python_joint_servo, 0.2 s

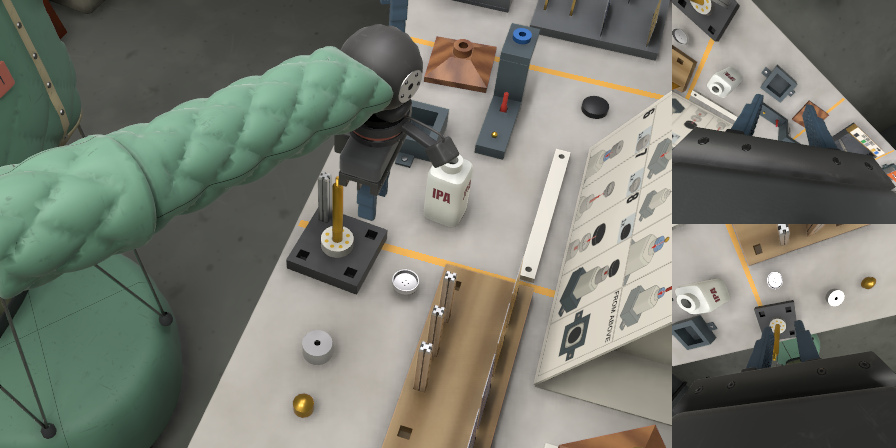R joints 128 33 -119 110 -63 75 69, 698 -81 977, 0 0 -100, -7 -100 0, 30. L joints 113 50 -92 117 -70 97 -86, 643 184 1041, 0 0 -100, -44 90 0, 56. Torso joints 481. Camera 886 -811 1873, -19 59 -78, 95 31 0
right.servo_j([2.226, 0.576, -2.069, 1.920, -1.094, 1.310, 1.211])
right.gripper.move(0.030)
left.servo_j([1.981, 0.866, -1.606, 2.043, -1.218, 1.690, -1.496])
left.gripper.move(0.056)
torso.move(0.481)

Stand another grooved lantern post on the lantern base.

right.servo_j([2.182, 0.572, -2.083, 1.837, -1.123, 1.308, 1.125])
left.servo_j([1.979, 0.867, -1.607, 2.045, -1.220, 1.689, -1.495])
torso.move(0.483)
